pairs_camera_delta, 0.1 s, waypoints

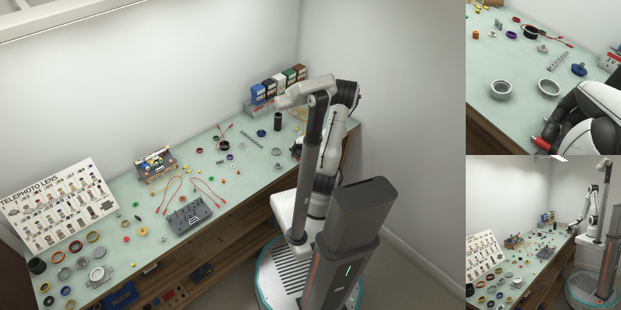R 375 30 1730, -9 79 60, -75 -45 48, 5, tips 24 47 154, 26 86 156, 9 62 105, -14 57 93, -30 56 84. Base. Camera 2110, -7 -69 -72

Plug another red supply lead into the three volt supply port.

position x=+1 y=+3 z=+2 rotation rx=-0.5 ry=+0.2 rz=-0.3 grip=+1 thumb thumb_x=+0 thumb_y=+0 thumb_z=+0 index index_x=-1 index_y=+0 index_z=+0 middle middle_x=+0 middle_y=+0 middle_z=+0 ring ring_x=+0 ring_y=-1 ring_z=+0 little little_x=+0 little_y=+0 little_z=-1 | base forward=+0 left=+0 turn_left=+0.0
